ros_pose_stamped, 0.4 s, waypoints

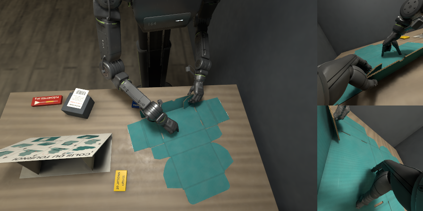R 454 -34 11, 1 0 -100, 56 83 0, 57, tips 12 -8 104, 13 86 105, 5 36 62, -9 34 55, -18 33 50. L 323 112 52, 21 -47 -86, -97 0 -24, 17, tips 12 -25 105, 18 -55 105, 4 -54 106, -10 -54 102, -23 -56 92. Base. Camera 675 -186 829, -41 13 -90, 23 97 4
right_pose: {position: {x: 0.4536, y: -0.0343, z: 0.0113}, orientation: {x: 0.294, y: 0.956, z: -0.001, w: 0.006}}
right_gripper: {position: 0.0568}
right_thumb: {thumb_x: 0.0123, thumb_y: -0.0081, thumb_z: 0.1040}
right_index: {index_x: 0.0126, index_y: 0.0863, index_z: 0.1047}
right_middle: {middle_x: 0.0051, middle_y: 0.0364, middle_z: 0.0620}
right_ring: {ring_x: -0.0086, ring_y: 0.0342, ring_z: 0.0552}
right_little: {little_x: -0.0182, little_y: 0.0329, little_z: 0.0499}
left_pose: {position: {x: 0.3228, y: 0.1118, z: 0.0524}, orientation: {x: 0.660, y: -0.703, z: 0.250, w: 0.087}}
left_gripper: {position: 0.0172}
left_thumb: {thumb_x: 0.0125, thumb_y: -0.0246, thumb_z: 0.1047}
left_index: {index_x: 0.0181, index_y: -0.0545, index_z: 0.1051}
left_middle: {middle_x: 0.0036, middle_y: -0.0543, middle_z: 0.1055}
left_ring: {ring_x: -0.0104, ring_y: -0.0545, ring_z: 0.1022}
left_little: {little_x: -0.0232, little_y: -0.0560, little_z: 0.0918}
base: {forward: 0.0000, left: 0.0000, turn_left: 0.000}

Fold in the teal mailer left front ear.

right_pose: {position: {x: 0.4568, y: -0.0341, z: 0.0100}, orientation: {x: 0.293, y: 0.956, z: -0.002, w: 0.004}}
right_gripper: {position: 0.0400}
right_thumb: {thumb_x: 0.0142, thumb_y: 0.0022, thumb_z: 0.1061}
right_index: {index_x: 0.0138, index_y: 0.0887, index_z: 0.1042}
right_middle: {middle_x: 0.0048, middle_y: 0.0366, middle_z: 0.0613}
right_ring: {ring_x: -0.0086, ring_y: 0.0341, ring_z: 0.0553}
right_little: {little_x: -0.0180, little_y: 0.0329, little_z: 0.0500}
left_pose: {position: {x: 0.3257, y: 0.1118, z: 0.0513}, orientation: {x: 0.660, y: -0.703, z: 0.250, w: 0.088}}
left_gripper: {position: 0.0171}
left_thumb: {thumb_x: 0.0123, thumb_y: -0.0244, thumb_z: 0.1047}
left_index: {index_x: 0.0181, index_y: -0.0535, index_z: 0.1061}
left_middle: {middle_x: 0.0036, middle_y: -0.0545, middle_z: 0.1056}
left_ring: {ring_x: -0.0105, ring_y: -0.0543, ring_z: 0.1022}
left_little: {little_x: -0.0232, little_y: -0.0558, little_z: 0.0918}
base: {forward: -0.0001, left: 0.0000, turn_left: 0.000}
